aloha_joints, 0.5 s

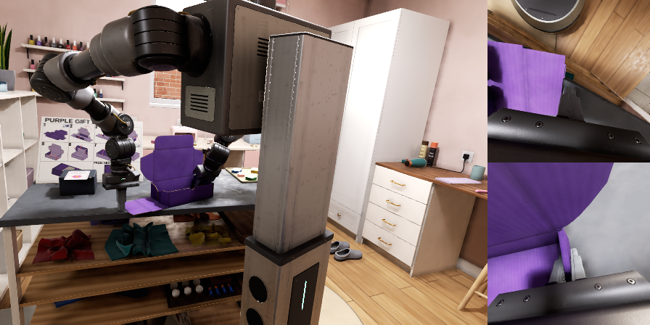R joints 64 26 -112 101 -33 -59 -41, 515 -120 829, 58 3 -82, 6 -100 1, 9. L joints 78 22 -121 91 -57 -11 -24, 467 235 817, -3 0 -100, 4 100 0, 0. Torso joints 849. Base. Camera -510 582 1238, 71 -67 -23, -67 -74 9
[1.360, 0.391, -2.120, 1.591, -0.988, -0.187, -0.416, 0.00, 1.111, 0.453, -1.954, 1.757, -0.583, -1.036, -0.714, 0.09, 0.849, 0.000, 0.000, 0.000]

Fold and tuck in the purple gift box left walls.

[1.346, 0.368, -2.116, 1.572, -0.985, -0.196, -0.412, 0.00, 1.110, 0.450, -1.971, 1.741, -0.550, -1.028, -0.735, 0.07, 0.848, 0.000, 0.000, 0.000]
